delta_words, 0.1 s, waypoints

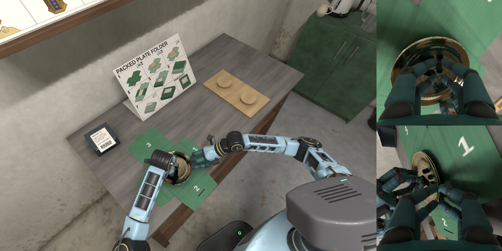R 24 894 398, -75 64 -14, 63 77 12, 0, tips 18 -9 129, 19 6 129, -19 7 129, -19 -10 130. L -87 897 385, 5 95 31, 13 -31 94, 7, tips 19 11 131, 19 -12 131, -19 -11 132, -19 11 131. Base. Camera 1745, 0 83 56, 100 0 0

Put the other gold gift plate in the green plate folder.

R right 25 up 11 away 10 tipaway 0 open 5t500498501i500505501m500505501r500498501 L left 1 up 2 tipaway 0 open 2t500500500i500499501m500484504r500500500 B500500500
